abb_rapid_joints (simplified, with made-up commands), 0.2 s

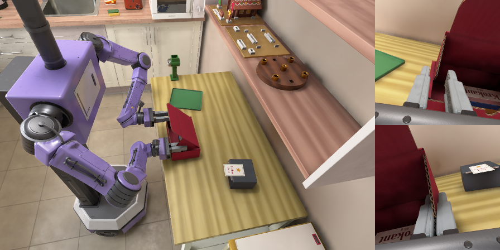R joints 66 27 56 104 -74 107 92, 510 -54 96, 99 15 1, 15 -99 -5, 7. L joints 52 35 65 120 -98 144 55, 418 124 112, 97 21 -8, 21 -98 1, 26. Torso joints 824. Base. Camera 473 -637 954, 5 64 -77, 100 -1 6
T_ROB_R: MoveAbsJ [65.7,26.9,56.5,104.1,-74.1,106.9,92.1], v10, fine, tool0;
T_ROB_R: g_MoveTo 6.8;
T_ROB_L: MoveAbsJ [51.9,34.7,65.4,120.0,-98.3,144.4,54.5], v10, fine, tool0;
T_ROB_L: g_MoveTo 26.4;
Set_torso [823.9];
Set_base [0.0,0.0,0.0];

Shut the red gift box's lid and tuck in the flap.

T_ROB_R: MoveAbsJ [65.8,27.1,56.4,104.4,-73.4,106.4,92.5], v10, fine, tool0;
T_ROB_R: g_MoveTo 5.3;
T_ROB_L: MoveAbsJ [52.6,38.3,67.0,129.0,-90.6,143.7,48.7], v200, fine, tool0;
Set_base [0.1,0.0,0.0];
